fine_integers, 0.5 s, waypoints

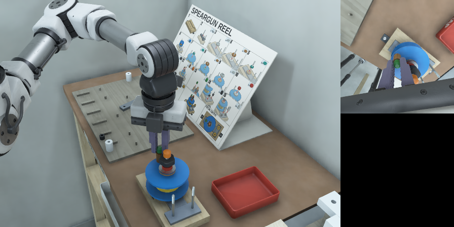R 545 -157 981, 0 0 -100, 62 -78 0, 13. Base. Camera 191 -638 1503, 51 64 -58, 78 -62 0
54472,-15733,98149,29657,10306,-54,1317,0,0,0

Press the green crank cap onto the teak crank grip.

54515,-15781,98459,29646,10290,-64,16,7,-2,-1
